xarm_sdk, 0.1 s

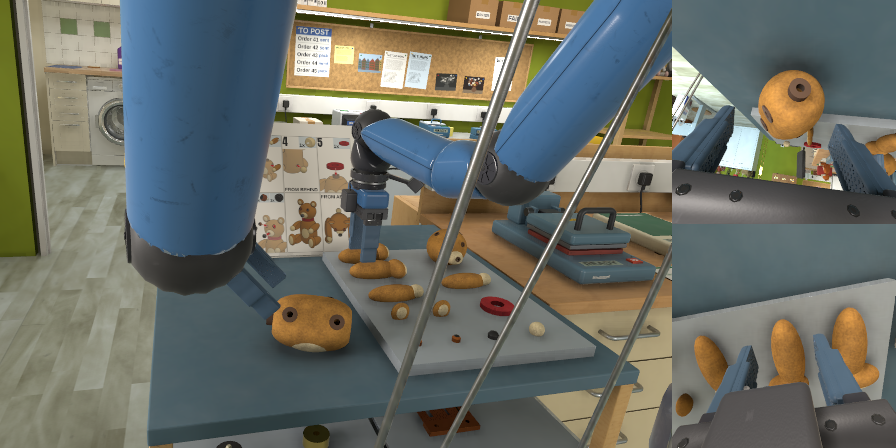R 598 -237 74, 0 0 -100, 97 -25 0, 58. L 464 12 90, -36 -61 -70, 87 -50 -2, 94. Base. Camera -154 304 417, 80 -51 -31, -51 -86 8
right.set_servo_cartesian([597.8, -236.8, 74.1, -179.8, 0.1, 75.4])
right.set_gripper_position(524)
left.set_servo_cartesian([464.2, 11.6, 90.5, -178.6, 45.2, 61.1])
left.set_gripper_position(850)
base.move(0.0, 0.0, 0.0)

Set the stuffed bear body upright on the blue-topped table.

right.set_servo_cartesian([597.9, -236.8, 74.0, -179.7, 0.1, 75.4])
left.set_servo_cartesian([458.9, 16.9, 82.9, -179.9, 53.0, 58.1])
base.move(0.0, -0.1, 0.0)
